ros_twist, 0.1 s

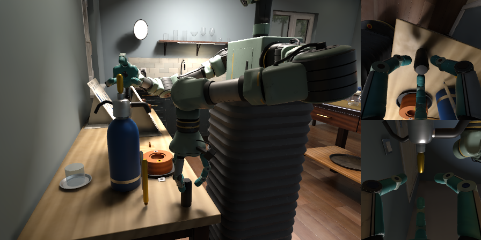R 587 122 349, 11 99 8, -86 6 50, 59, tips 0 -38 146, 33 19 147, -33 19 147. L 432 338 71, 0 0 -100, 66 75 0, 41, tips 0 29 147, 25 -14 147, -24 -14 147. Base. Camera 587 851 391, -24 -93 -26, -97 25 1

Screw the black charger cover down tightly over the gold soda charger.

right_twist: {linear: {x: 0.000, y: 0.000, z: 0.000}, angular: {x: 0.00, y: 0.00, z: 0.00}}
right_gripper: {position: 0.059}
right_thumb: {thumb_x: 0.000, thumb_y: 0.000, thumb_z: 0.000}
right_index: {index_x: 0.000, index_y: 0.000, index_z: 0.000}
right_middle: {middle_x: 0.000, middle_y: 0.000, middle_z: 0.000}
left_twist: {linear: {x: -0.002, y: -0.002, z: -0.014}, angular: {x: 0.00, y: 0.00, z: 0.00}}
left_gripper: {position: 0.044}
left_thumb: {thumb_x: 0.000, thumb_y: 0.000, thumb_z: 0.000}
left_index: {index_x: 0.000, index_y: 0.000, index_z: 0.000}
left_middle: {middle_x: 0.000, middle_y: 0.000, middle_z: 0.000}
cmd_vel: {linear: {x: 0.000, y: 0.000}, angular: {z: 0.00}}
